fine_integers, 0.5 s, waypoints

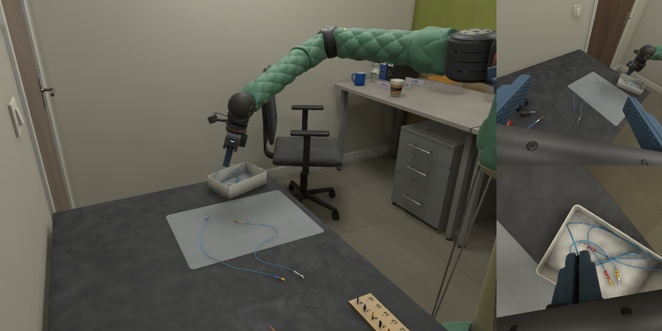R 587 -738 104, 19 -21 -96, -63 -78 4, 3. L 583 55 513, 48 -83 -29, -87 -49 -6, 110. Camera 1203 325 637, -50 -76 -41, -83 56 -2
58717,-73766,10375,28175,-9879,3797,334,58288,5518,51279,18317,-11257,14074,11000

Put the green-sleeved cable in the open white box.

52406,-72903,4768,28246,-9897,3720,486,58261,5512,51279,18318,-11257,14078,11000
